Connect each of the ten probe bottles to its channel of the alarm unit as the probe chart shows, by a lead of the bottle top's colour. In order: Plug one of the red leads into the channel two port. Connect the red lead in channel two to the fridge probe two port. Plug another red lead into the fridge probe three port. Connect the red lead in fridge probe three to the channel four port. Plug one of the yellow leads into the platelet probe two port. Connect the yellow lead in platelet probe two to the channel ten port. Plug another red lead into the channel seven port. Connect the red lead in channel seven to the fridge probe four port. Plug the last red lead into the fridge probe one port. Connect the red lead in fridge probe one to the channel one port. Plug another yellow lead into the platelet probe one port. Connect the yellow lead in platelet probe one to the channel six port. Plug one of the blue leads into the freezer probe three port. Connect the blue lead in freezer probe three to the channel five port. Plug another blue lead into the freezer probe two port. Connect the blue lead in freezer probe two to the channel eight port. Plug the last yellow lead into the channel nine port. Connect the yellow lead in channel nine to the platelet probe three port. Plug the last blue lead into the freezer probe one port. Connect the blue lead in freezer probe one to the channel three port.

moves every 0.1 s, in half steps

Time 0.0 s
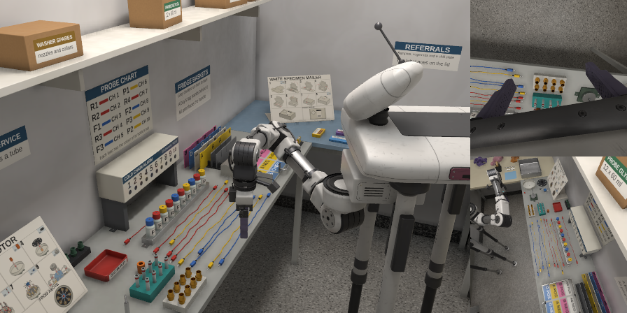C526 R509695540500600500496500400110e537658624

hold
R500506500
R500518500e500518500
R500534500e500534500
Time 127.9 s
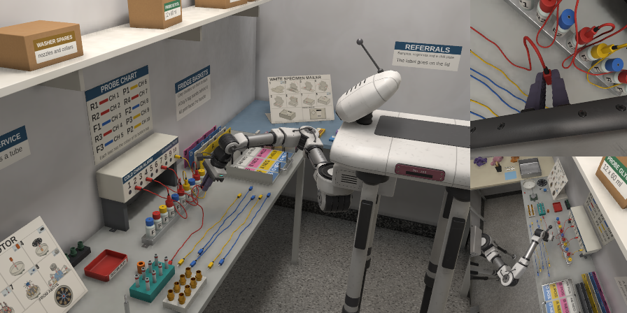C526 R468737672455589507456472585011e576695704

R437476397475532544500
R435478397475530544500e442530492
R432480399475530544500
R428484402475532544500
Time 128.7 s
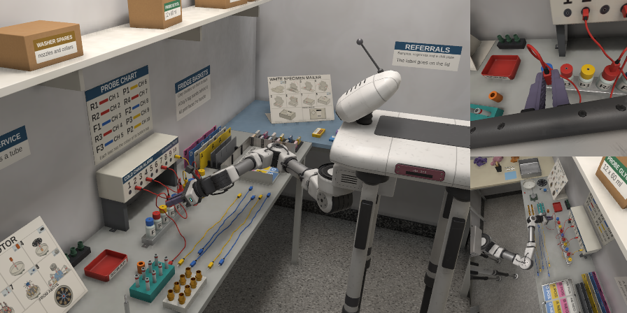C526 R435729629412547513514497599011e542710693

R434502499497508510500
R447508531e489504491
R464516557501500502500e514508510
R483526573e534516524
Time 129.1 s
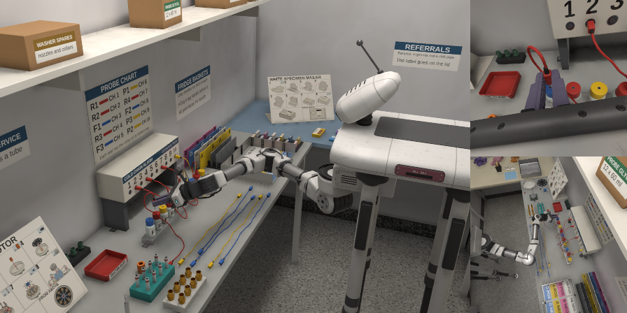C526 R424731634411543516517499599011e538713690

R495532567
R502536542
R503528520
R503514508
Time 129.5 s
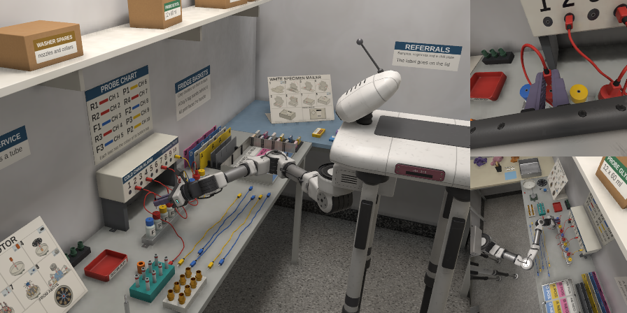C526 R424737643411542516517499599011e544718694

hold
hold
hold
R499502498
R498506494499500498500
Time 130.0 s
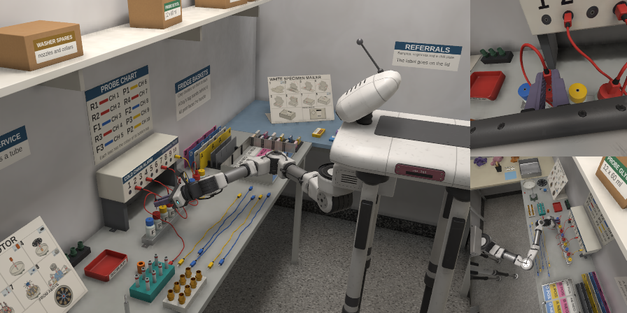C526 R424738643411543516517499599011e544718694

R497508492
R497510492
R500510494502500499500
R499510496
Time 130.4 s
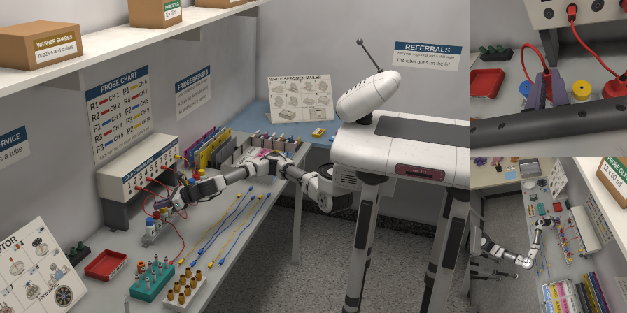C526 R423740642411543516517499599011e543719693

R499510498
R500512500
R501512502
R500514500499500498500
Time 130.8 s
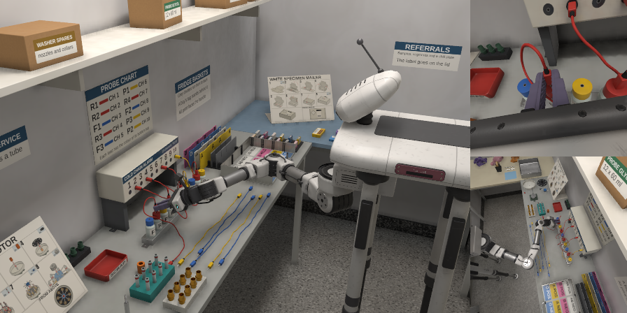C526 R423742642411543516517498599011e543720693

R500516500
R500518500
R500518500
R500522500
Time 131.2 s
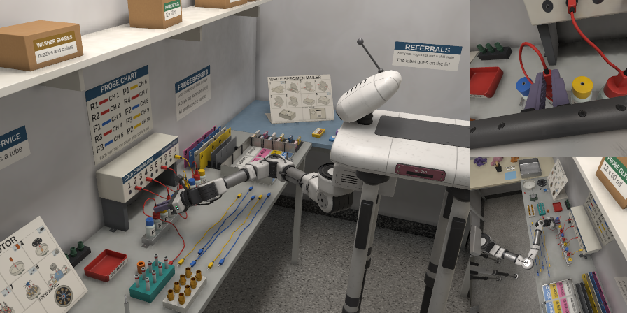C526 R423743642411542516517498599011e543722693

R500524500
R500528500
R500528500e500502500
R500530500
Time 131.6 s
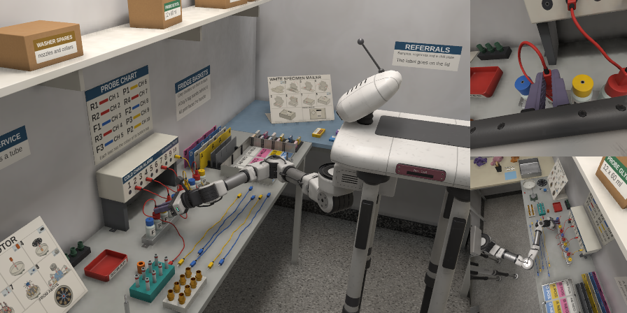C526 R423744642410541516517498599011e543723693

R500534500
R496504501500500500500
hold
hold
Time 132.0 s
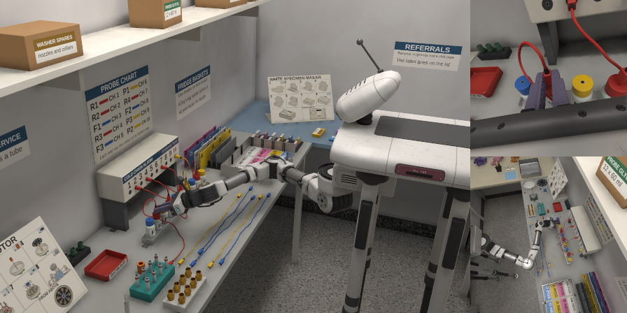C526 R423744642410541516517498599011e544723693

hold
hold
hold
R500502500
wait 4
R498502501500500500512
hold
hold
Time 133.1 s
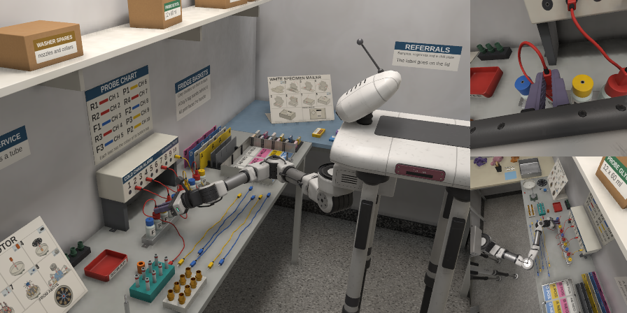C526 R423744642410540516517498599011e544723693

hold
hold
hold
R512492498
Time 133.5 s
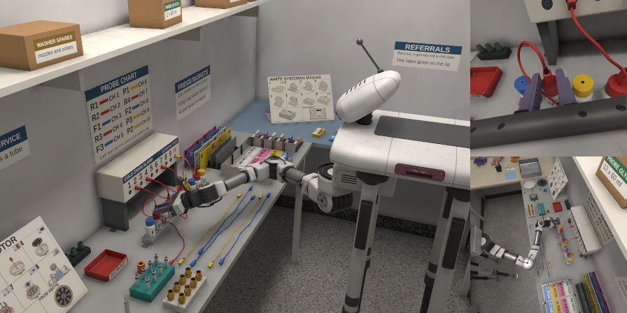C526 R423745642410540516517498599023e543723693

R532480495
R556462489499496498500
R579444484501488496500e548456528
R592436477504474492500
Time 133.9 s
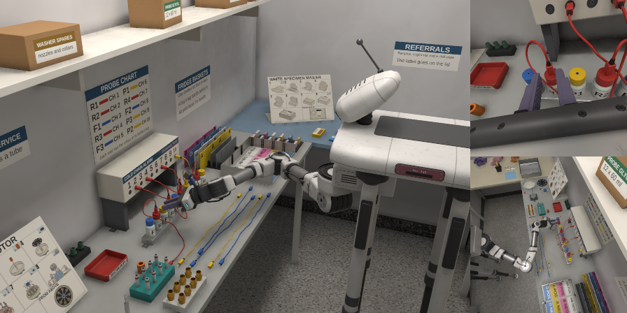C526 R434737640410542513513498599023e550718697

R593436468507458489500
R581442460508450487500e581418525
R563452449507452485500
R541466433506454487500
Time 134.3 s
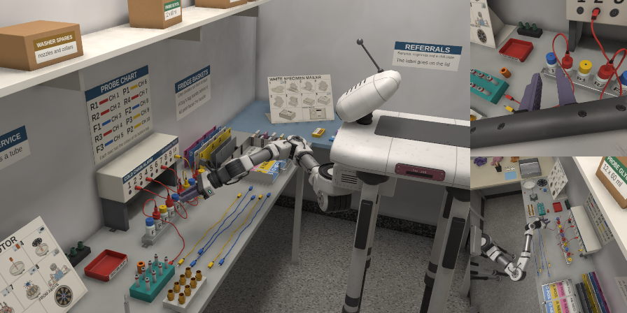C526 R450726633413549490485494599023e566703703

R517482420504454488500
R493504412506452485500
R476526405507448485500
R468550412507446485500
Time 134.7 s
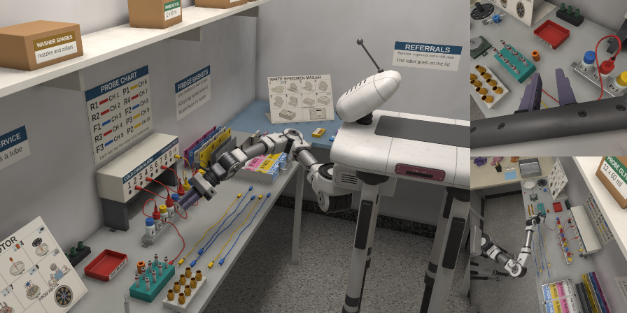C526 R451725613430559461447493585023e557696699

R470572432506448485500
R478590453506448485500
R483604470508446487500
R492606482507452489500
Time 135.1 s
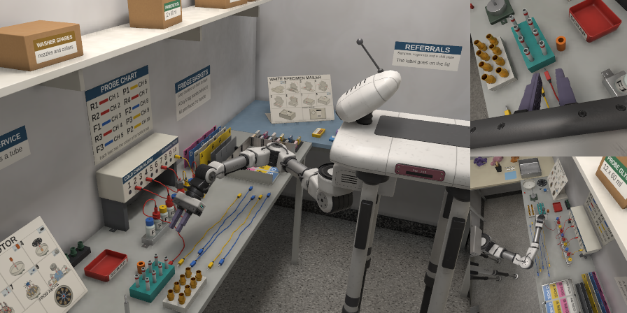C526 R446744602457569442418497558023e542711693

R497600491504468492500
R499582496502482495500
R499560498
R500536500
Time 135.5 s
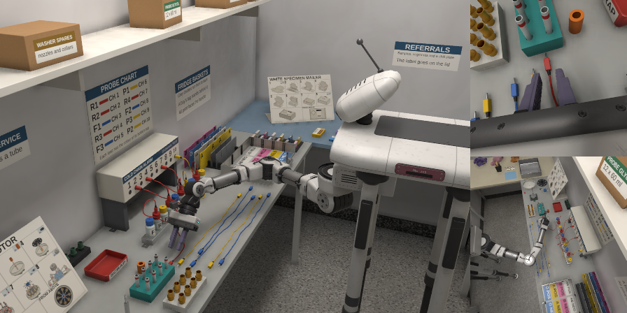C526 R445762600470571437410500543023e538723689

hold
hold
R500500500
hold
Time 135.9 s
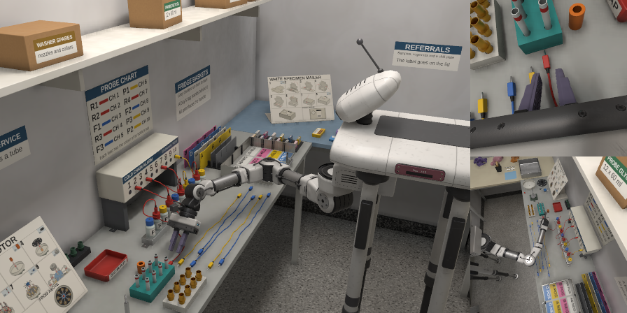C526 R446764600470571437410500543023e538724689

R497502492
R491506480
R486512471
R485518467501502502500
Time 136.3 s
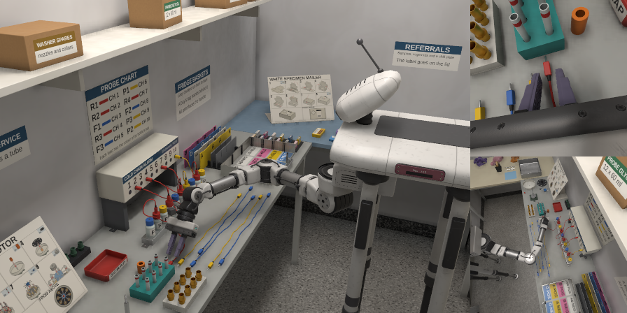C526 R443766596469571437410500544023e535724687

R488520470
R490522478
R493522486
R497518492
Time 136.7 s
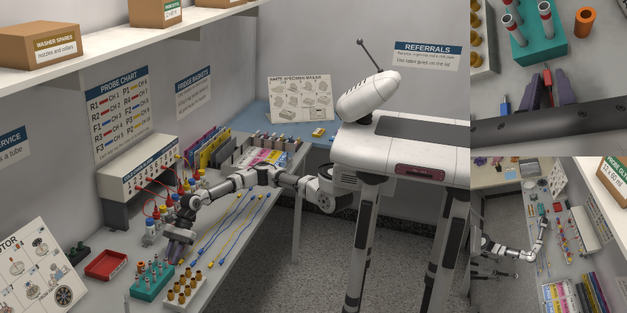C526 R442770591469571437410499544023e532726684

R499512498
hold
hold
R500504500502500499477
hold
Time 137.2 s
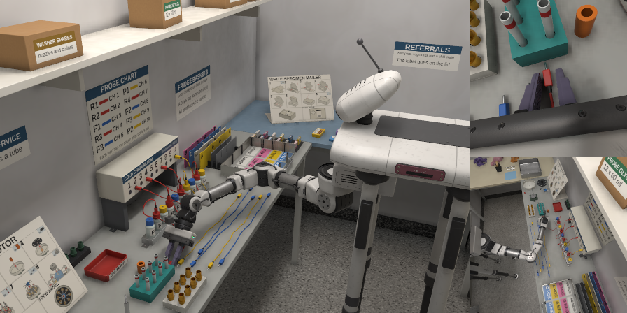C526 R442771591469571437410499544023e531726684

hold
hold
hold
hold
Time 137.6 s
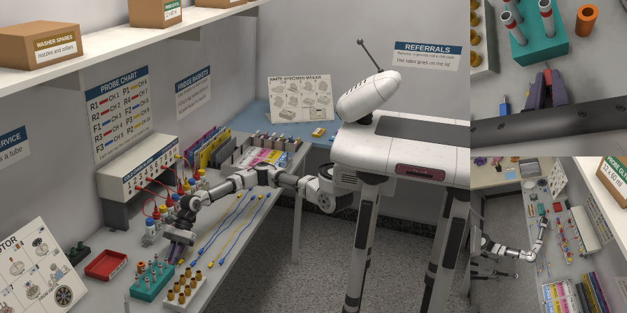C526 R442771591469572438410499544011e531726684

R498490505500502500500
R495462510500504500500
R492430520501518502500
R487410530501538502500
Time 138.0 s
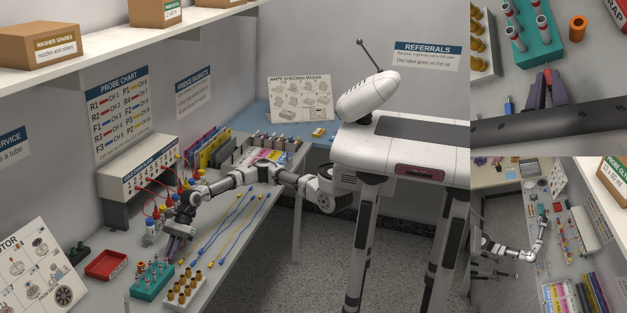C526 R441765593467572438412499547011e532721685

R480404541499552503500e524406519
R472408548499558503500e520408510
R467412551498560501500e516406499
R464416557498560501500e511410490
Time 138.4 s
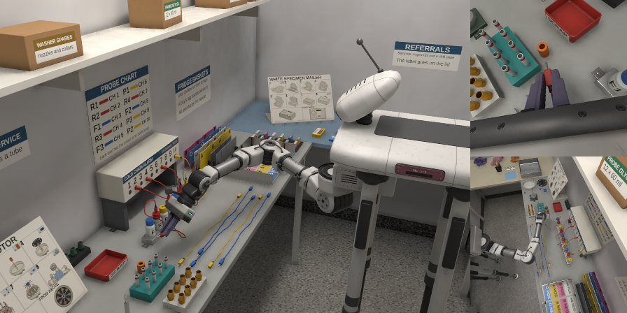C526 R435743603442570459440498580011e537700688

R462422562501560502500
R457426567501562502500
R454430571499562503500e492456475
R454436575499560503500e481478475
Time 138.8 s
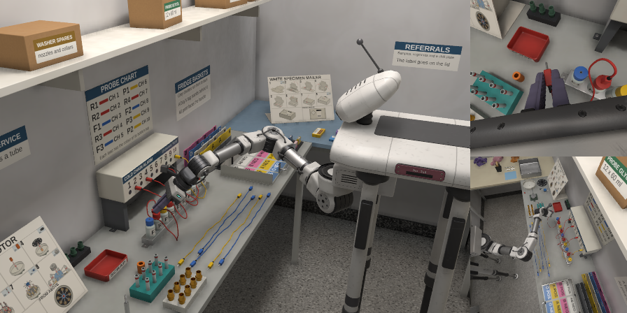C526 R426726617429569488482498598011e537686683

R453446579501560502500e475484470
R453458584501560502500e468496469
R456476581501556502500e467508471
R460500575501546502500
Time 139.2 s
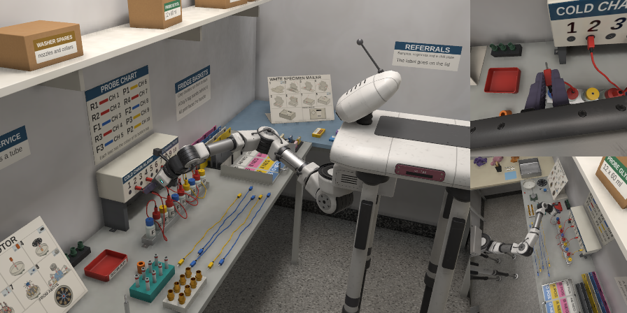C526 R417717635429568519524498597011e531685677

R464528563500532500500
R468552549500516500500
R470560536500506500500
R472550522
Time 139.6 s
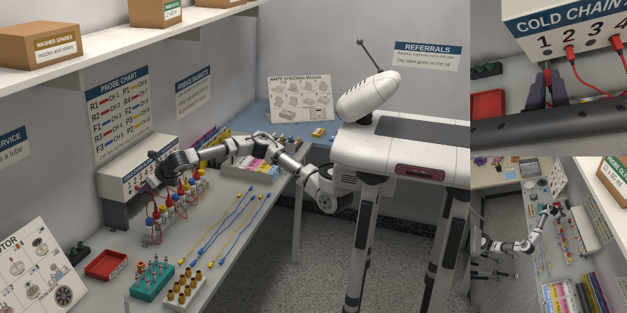C526 R410725646433568530539498592011e527690675

R480530511
R491512503
hold
hold
hold
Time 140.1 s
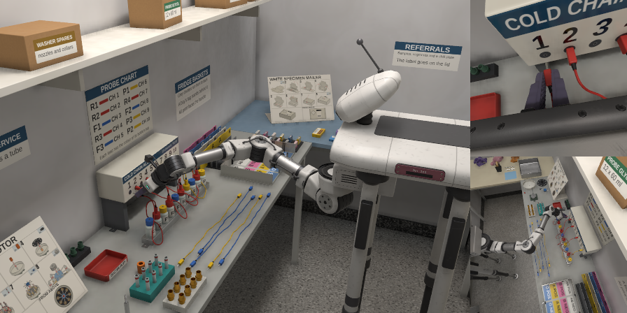C526 R407729648433568530539498592011e525693674

R497500503
R493500504
R489498506499500498500
R489498504
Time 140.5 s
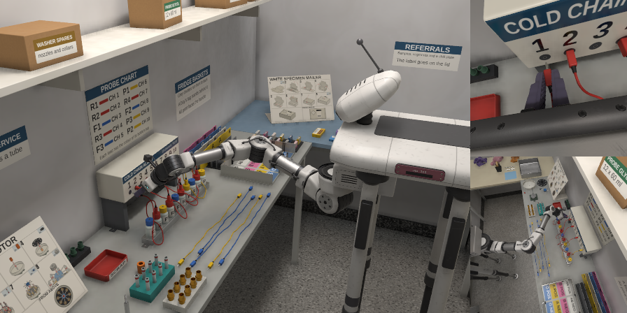C526 R405729648433568530539498592011e525693674

R489500504
R491500503
R491500505
R489500504
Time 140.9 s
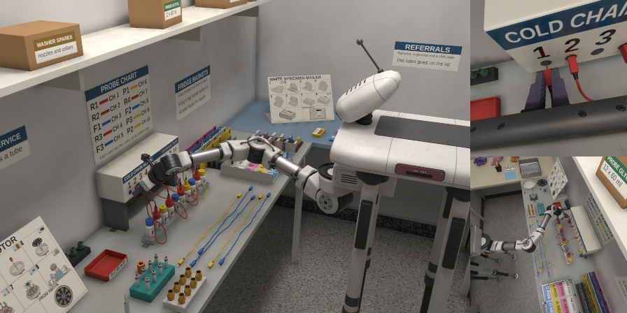C526 R403729649433568530539498592011e523694672

R487500506
R487500506
R487502506
R486502507
